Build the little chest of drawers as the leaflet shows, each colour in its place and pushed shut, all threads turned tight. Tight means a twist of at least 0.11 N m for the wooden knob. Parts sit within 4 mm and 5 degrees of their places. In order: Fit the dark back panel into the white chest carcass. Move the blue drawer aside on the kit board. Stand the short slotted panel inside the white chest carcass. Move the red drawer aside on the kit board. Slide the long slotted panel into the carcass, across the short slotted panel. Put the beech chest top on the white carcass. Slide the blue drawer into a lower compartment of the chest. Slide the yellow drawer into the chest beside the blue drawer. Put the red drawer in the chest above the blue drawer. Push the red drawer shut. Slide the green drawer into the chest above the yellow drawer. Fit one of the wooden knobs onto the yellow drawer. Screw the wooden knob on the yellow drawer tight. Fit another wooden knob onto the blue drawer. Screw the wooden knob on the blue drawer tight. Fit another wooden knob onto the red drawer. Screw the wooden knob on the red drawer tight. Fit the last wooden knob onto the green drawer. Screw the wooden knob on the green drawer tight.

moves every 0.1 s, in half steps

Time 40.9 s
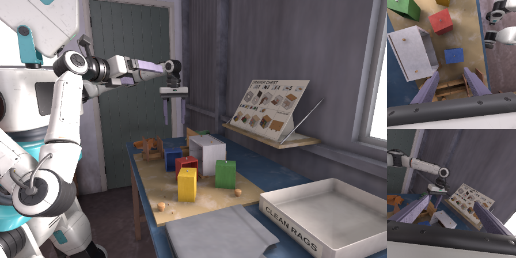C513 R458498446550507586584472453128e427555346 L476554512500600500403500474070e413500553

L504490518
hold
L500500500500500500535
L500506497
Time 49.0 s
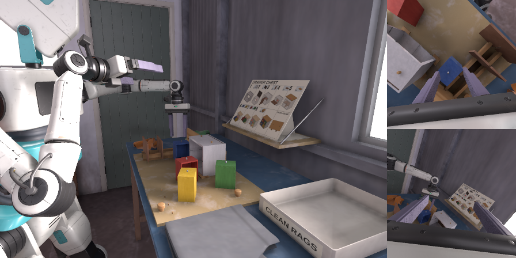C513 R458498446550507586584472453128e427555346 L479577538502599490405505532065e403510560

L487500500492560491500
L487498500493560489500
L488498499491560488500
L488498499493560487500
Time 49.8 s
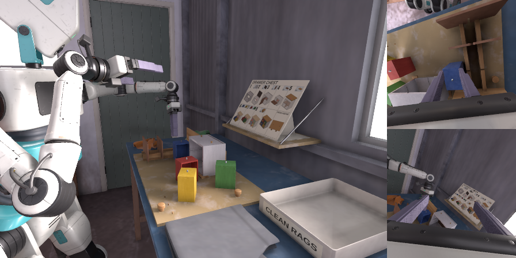C513 R458498446550507586584472453128e427555346 L473577538505596474476526593042e395513563

L487498500494558482500
L488498499495558481500
L489498501495558481500
L487498500493558479500
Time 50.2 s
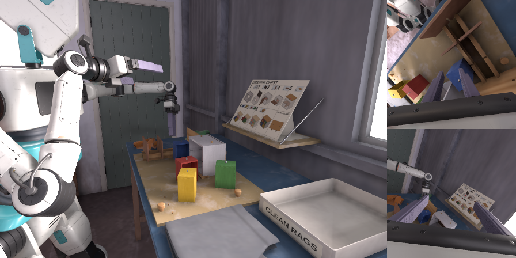C513 R458498446550507586584472453128e427555346 L470576538505594468522530593042e392514564

L487498500494556478500
L488498499494556475500
L488498499494556475500
L489498501494556475500
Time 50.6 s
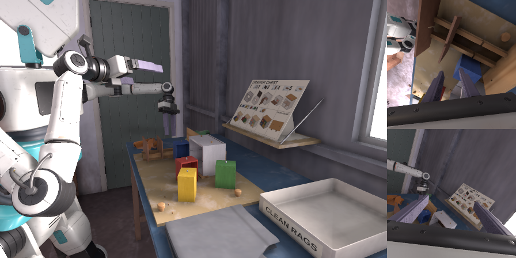C513 R458498446550507586584472453128e427555346 L467576538507592461564526572042e388515565

L489498501495556473500
L487498500495554473500
L488498499495554473500
L490498500495548473500
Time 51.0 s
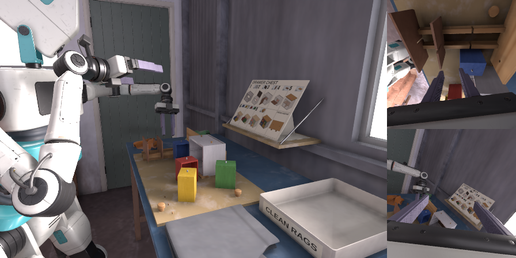C513 R458498446550507586584472453128e427555346 L465575538507589455589514543042e385515566

L492498501496540476500
L493498499497528485500
L496500499499516492500
L500500500501508496500
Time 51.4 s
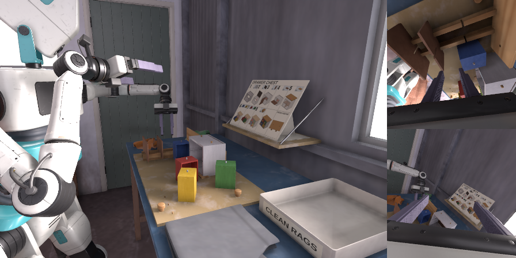C513 R458498446550507586584472453128e427555346 L463575538508587451599500516042e383515566

L500500500
hold
hold
B500500501
B503500511
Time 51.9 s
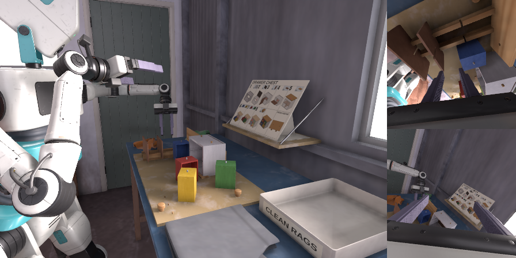C513 R458498446550507586584472453128e427555346 L463575538508587451599499515042e383515566

B508500528
L500502503 B513501545
R502502504 L499502504 B516501553
B516501553
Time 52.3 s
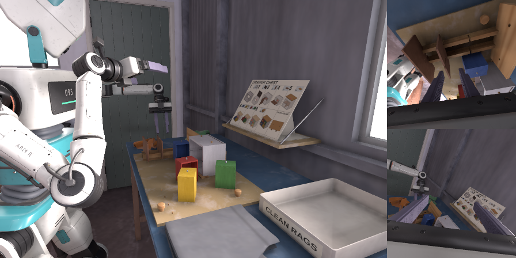C513 R460498459540507592589472464128e442555355 L454575551514587453596499527042e371515568

B513500544
B508500527
L500498497
R498498496 L502498497
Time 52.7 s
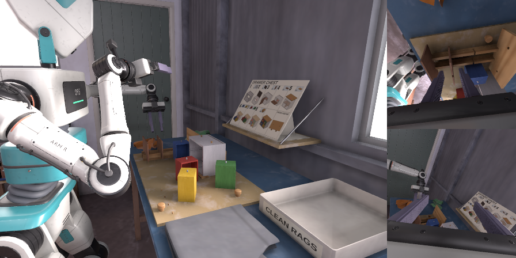C513 R461498468531507595592472472128e452555364 L447575559518587454593500536042e362515569

hold
R501500498
hold
hold
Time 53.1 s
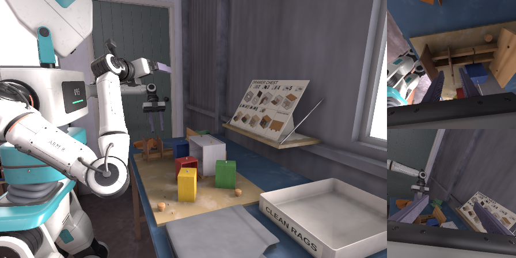C513 R461498468531507595592472472128e451555363 L447575559518587454594500535042e363515569

L501508496
L503516490
L505528484
L506538479
